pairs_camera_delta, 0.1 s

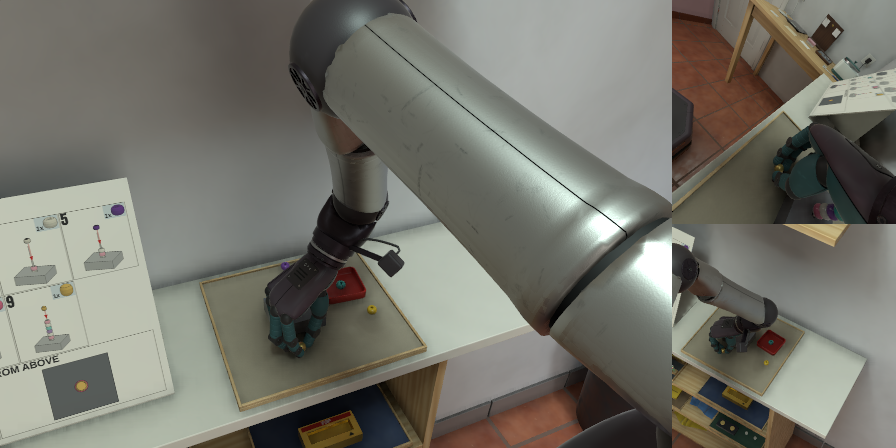R -53 177 803, -2 82 57, -80 33 -51, 6, tips 15 34 125, 24 55 126, 7 54 125, -10 40 62, -21 40 55. Camera 630, 2 -82 -57

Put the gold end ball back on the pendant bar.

position x=+0 y=+1 z=+0 rotation rx=+0.0 ry=+0.0 rz=+0.0 grip=-6 thumb thumb_x=+1 thumb_y=+12 thumb_z=-3 index index_x=-2 index_y=-6 index_z=-2 middle middle_x=+0 middle_y=-5 middle_z=-3 ring ring_x=+0 ring_y=+0 ring_z=-3 little little_x=+0 little_y=+0 little_z=-2
